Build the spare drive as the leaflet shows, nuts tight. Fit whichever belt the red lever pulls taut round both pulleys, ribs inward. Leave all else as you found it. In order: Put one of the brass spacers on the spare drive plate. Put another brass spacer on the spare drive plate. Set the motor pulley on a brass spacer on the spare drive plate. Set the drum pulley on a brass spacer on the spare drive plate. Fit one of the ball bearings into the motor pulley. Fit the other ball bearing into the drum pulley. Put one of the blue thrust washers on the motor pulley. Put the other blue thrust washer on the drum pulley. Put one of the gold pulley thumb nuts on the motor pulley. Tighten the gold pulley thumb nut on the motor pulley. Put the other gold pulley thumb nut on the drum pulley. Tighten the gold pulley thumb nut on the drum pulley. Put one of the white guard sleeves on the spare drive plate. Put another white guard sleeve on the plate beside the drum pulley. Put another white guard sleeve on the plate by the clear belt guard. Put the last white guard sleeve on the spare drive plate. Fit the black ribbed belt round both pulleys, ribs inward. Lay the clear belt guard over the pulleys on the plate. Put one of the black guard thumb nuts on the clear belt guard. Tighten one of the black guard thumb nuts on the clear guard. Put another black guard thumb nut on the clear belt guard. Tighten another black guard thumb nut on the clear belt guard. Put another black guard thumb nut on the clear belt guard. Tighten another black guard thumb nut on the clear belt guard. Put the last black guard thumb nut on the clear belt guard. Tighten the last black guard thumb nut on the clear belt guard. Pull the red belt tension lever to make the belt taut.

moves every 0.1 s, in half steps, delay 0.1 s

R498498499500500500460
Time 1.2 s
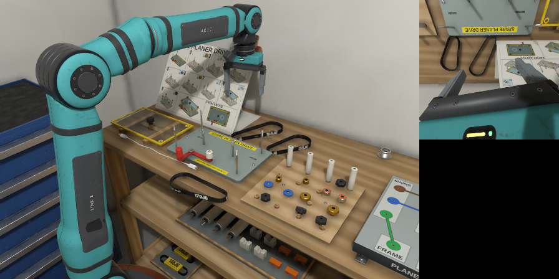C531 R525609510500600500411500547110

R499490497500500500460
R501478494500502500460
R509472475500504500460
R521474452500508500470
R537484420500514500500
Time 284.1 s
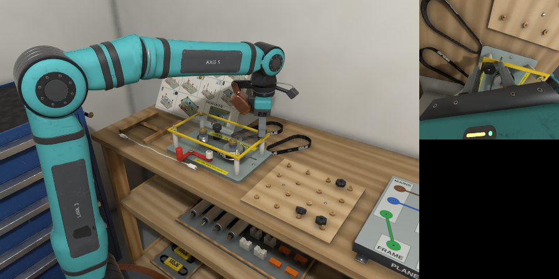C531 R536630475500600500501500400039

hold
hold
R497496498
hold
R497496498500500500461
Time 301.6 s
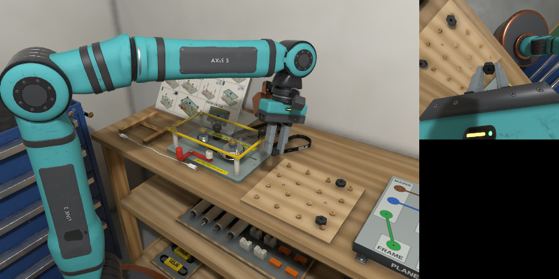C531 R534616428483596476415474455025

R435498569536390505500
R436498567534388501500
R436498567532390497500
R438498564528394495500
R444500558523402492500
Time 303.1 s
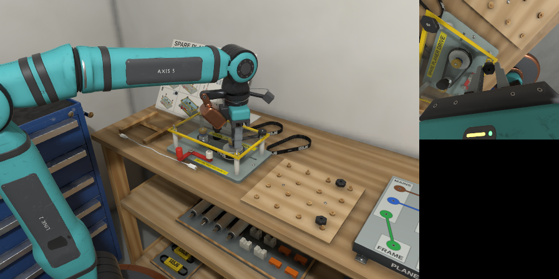C531 R514624449500600500515500401025

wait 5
R497506498
R497514498
R497520498
R497518498
R498510499
hold
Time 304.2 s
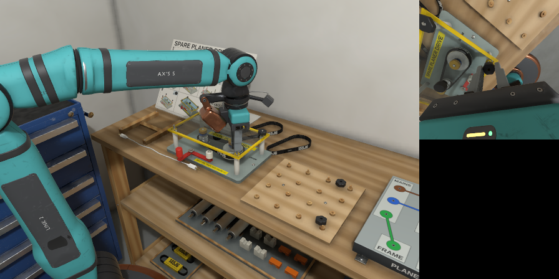C531 R514626449500600500515500401025

hold
hold
hold
R498502499
R498508499
R498512499
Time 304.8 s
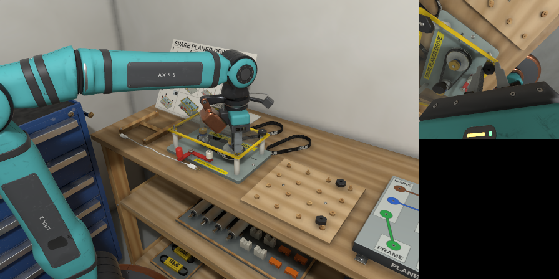C531 R514628449500600500515500401025

R498514499500508500500
R498510499500546500500
R498504499500592500500
R497500501501628498500
R497500501501646498500
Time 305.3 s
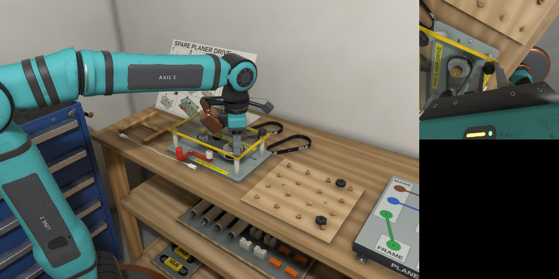C531 R514629449500600500489500401025

R497500501501652498500
R497500501500654500500
R497500501502654501500
R497500501503654499500
R498500499501654498500
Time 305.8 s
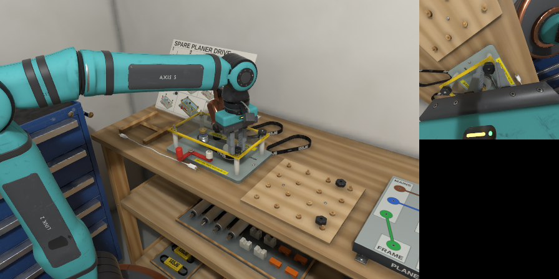C531 R514629449500600500406500467025

R498500499501654498500
R498500499501656498500
R498500499501656498500
R498498499501656498500
R498498499501654498500
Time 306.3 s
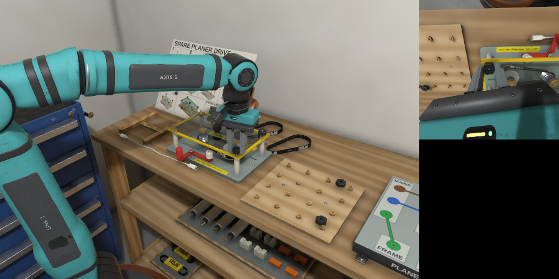C531 R514629449500600500417500556025

R498498499501654498500
R498498499501654498500
R497498498501654498500
R497498498501654498500
R497498498500654500500
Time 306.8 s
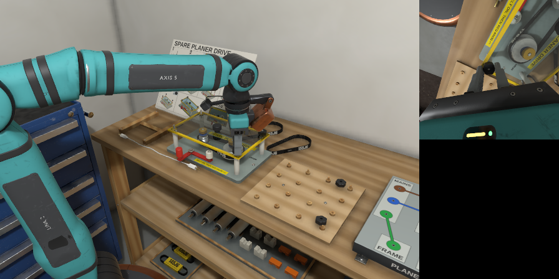C531 R515629449500600500506500600025

R497498498500656500500
R497498498500656500500
R497498498500654500500
R496498500500654500500
R496498500500654500500
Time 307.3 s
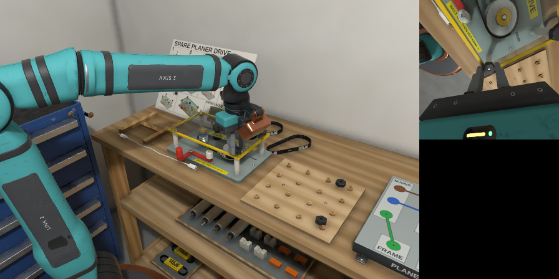C531 R514630449500600500593500537025

R496498500500654500500
R496498500500654500500
R496498500500654500500
R496498500502622501500
R496498500500578500500
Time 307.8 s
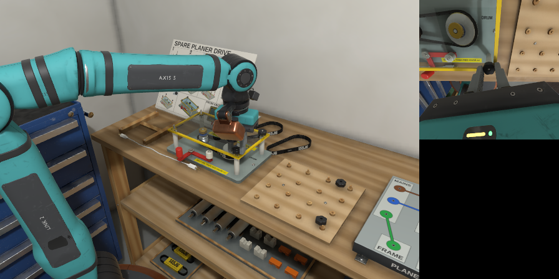C531 R514630449500600500585499447025

hold
hold
hold
hold
R498498499500494500514
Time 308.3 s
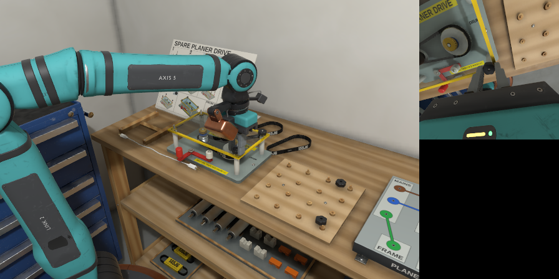C531 R514630449500600500570499428025

R498498499500484500500
R498498499500446500500
R498498499500404500500
R498498499500370500500
R498498499500354500500
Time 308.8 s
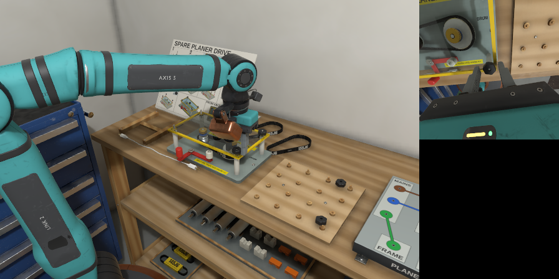C531 R514630449500600500588500453039

R498496499500350500500
R498496499500348500500
R498496499500346500500
R498498499500346500500
R498498499500346500500
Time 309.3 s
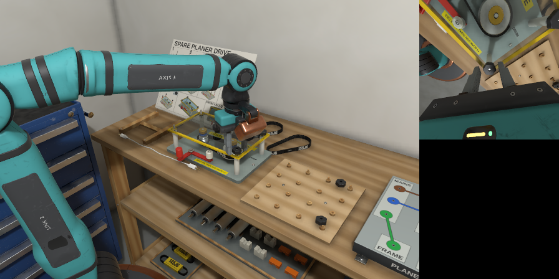C531 R514629449500600500581500558039

R498498499500346500500
R498498499500348500500
R498498499500348500500
R498498499500348500500
R498498499500346500500
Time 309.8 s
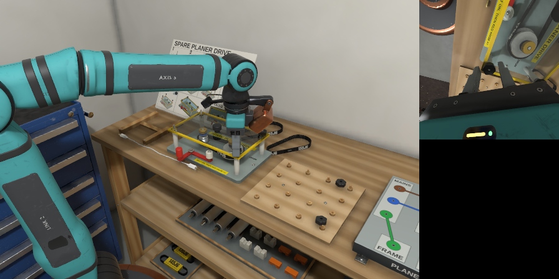C531 R514630449500600499492501600039

R498498499500346500500
R498498499500346500500
R498498499500346500500
R498498499500346500500
R498498499500348500500
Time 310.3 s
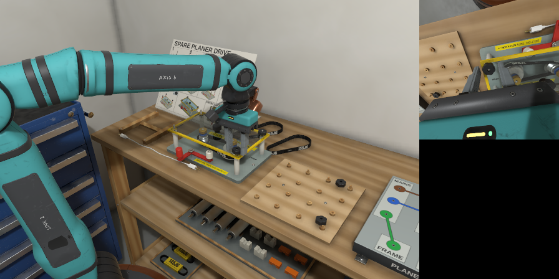C531 R514630449500600499410501544039

R498498499500348500500
R498496499500348500500
R498496499500346500500
R498496499499346502500
R498498499499346502500
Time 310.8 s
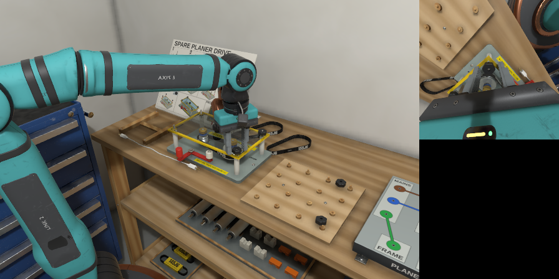C531 R514629449501600500416501446039

R498498499499346502500
R498498499500348500500
R498498499500348500500
R498498499500380500500
R498498499500424500500
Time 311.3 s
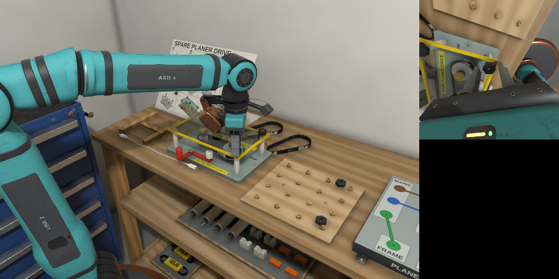C531 R514629449500600500492500400039

hold
hold
hold
hold
R498498499500504500461
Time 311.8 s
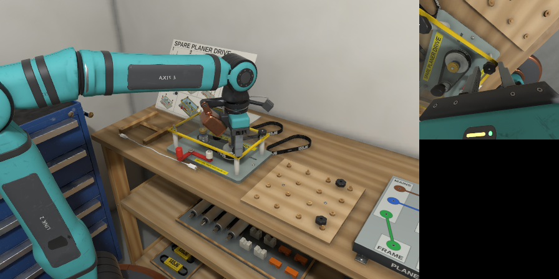C531 R514629449500600500515500401039

R498498499500514500500
R498498499500552500500
R498498499500596500500
R498498499500630500500
R498498499500646500500
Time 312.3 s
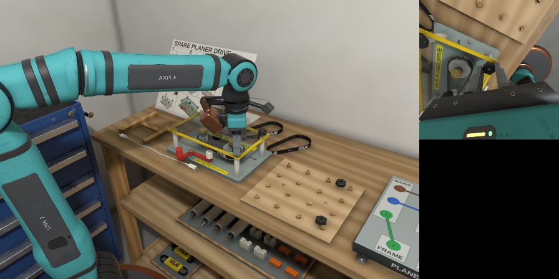C531 R514629449500600500476500403026

R498498499500652500500
R498498499500652500500
R498498499500654500500
R498498499501654498500
R498498499501654498500
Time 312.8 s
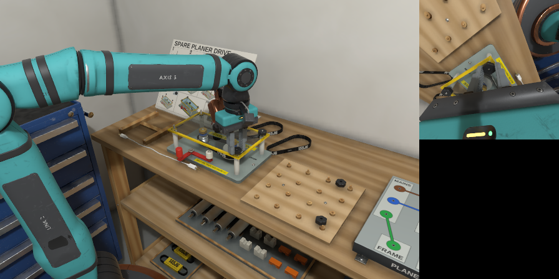C531 R514629449500600500405500469026

R497498498501654498500
R497498498500652500500
R497498498500652500500
R497498498500652500500
R497498498500654500500
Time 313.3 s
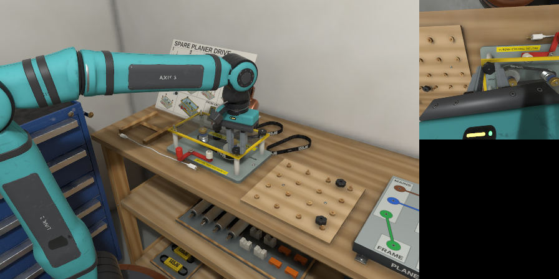C531 R514629449500600500418500558026

R496498500500654500500
R497498501500654500500
R497498501501654498500
R497498501501654498500
R497498501500654500500
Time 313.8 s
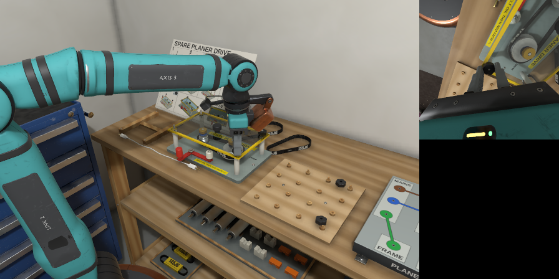C531 R514630449500600500507500600025

R497498498500654500500
R497498498500652500500
R496498500500652500500
R496498500500652500500
R497498501500654500500
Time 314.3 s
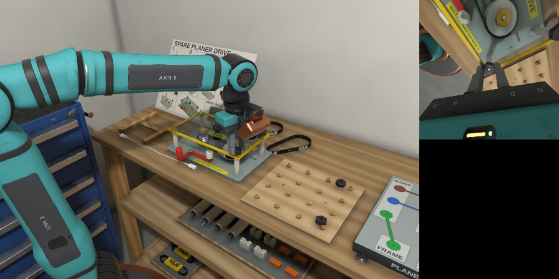C531 R514630449500600500593500536025

R497498501500654500500
R497498501500654500500
R497498501500652500500
R497498501500620500500
R497498501500576500500
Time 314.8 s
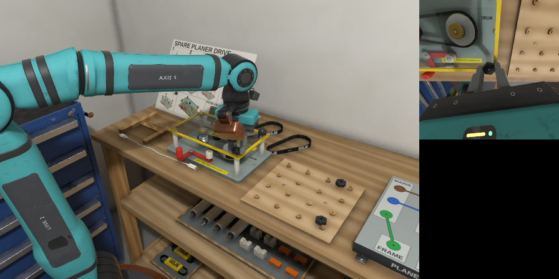C531 R514630449500600499580500440025

hold
hold
hold
hold
R497498501502496501514
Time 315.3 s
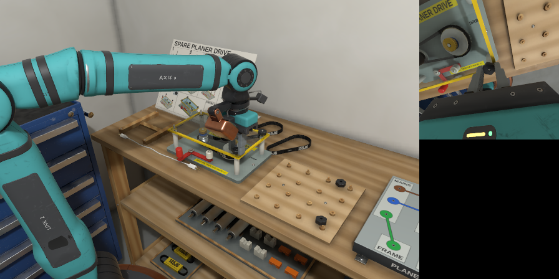C531 R514630449500600499570499429025

R497498501502484501500
R497498498500446500500
R498498496500404500500
R498498496500370500500
R498498499500354500500
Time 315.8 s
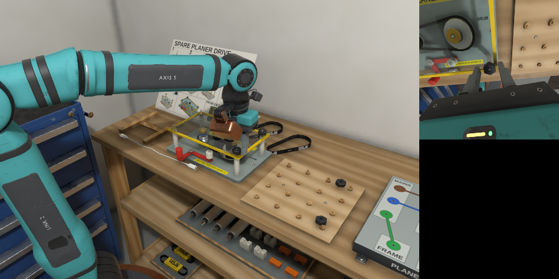C531 R514630449500600500588500453039

R498498499500350500500
R498498499500348500500
R498498499500348500500
R498498499500346500500
R498498499500346500500
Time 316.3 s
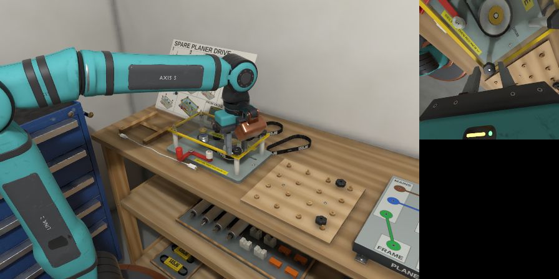C531 R514630449500600500582500558039

R498498499501346498500
R498498499500346500500
R498498499500348500500
R498496499500348500500
R498498499500348500500
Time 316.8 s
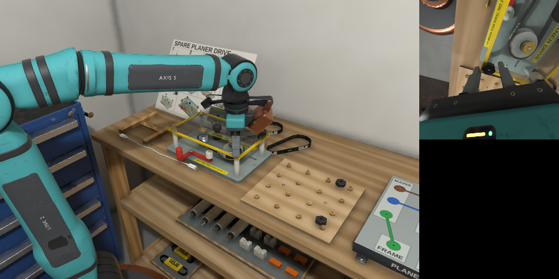C531 R514630449500600499492501600039

R498496499500346500500
R498498499500346500500
R498498499500346500500
R498498499500346500500
R498498499500346500500
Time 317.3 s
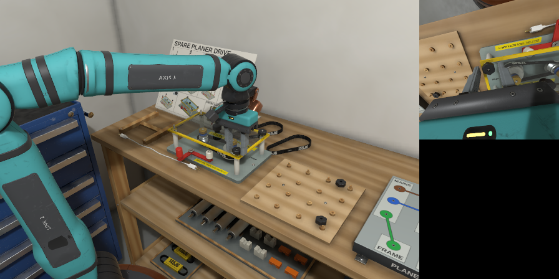C531 R514630449500600500416501554039

R498498499500348500500
R498498499500348500500
R499498497499348502500
R498498499499346502500
R498498499499346502500
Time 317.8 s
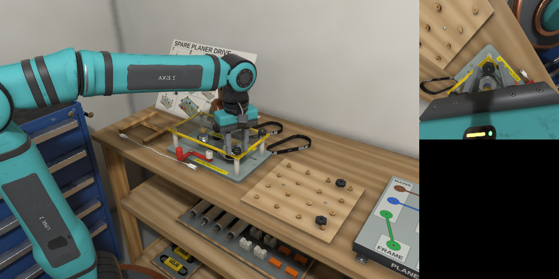C531 R514630449500600500415500447039

R498498499500346500500
R498496499500346500500
R498498499500348500500
R498498499500380500500
R498498499500424500500
